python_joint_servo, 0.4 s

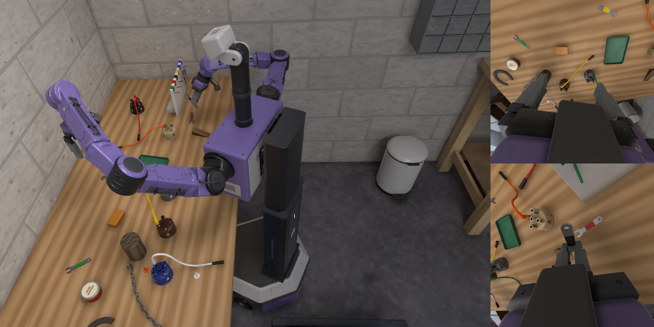R joints 102 84 81 118 -60 -74 48, 495 -295 129, 34 36 -87, 15 -93 -32, 14. L joints 151 46 51 80 -2 -137 76, 486 330 381, 0 0 -100, 0 -100 0, 94. Torso joints 677. Base. Camera -421 834 1186, 34 -59 -74, -89 -45 -6
right.servo_j([1.777, 1.461, 1.410, 2.055, -1.048, -1.297, 0.839])
right.gripper.move(0.014)
left.servo_j([2.644, 0.808, 0.887, 1.394, -0.040, -2.384, 1.331])
left.gripper.move(0.094)
torso.move(0.677)
base.move(0.000, 0.000, 0.000)

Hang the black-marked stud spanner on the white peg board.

right.servo_j([1.743, 1.612, 1.357, 1.902, -1.064, -0.918, 0.167])
right.gripper.move(0.009)
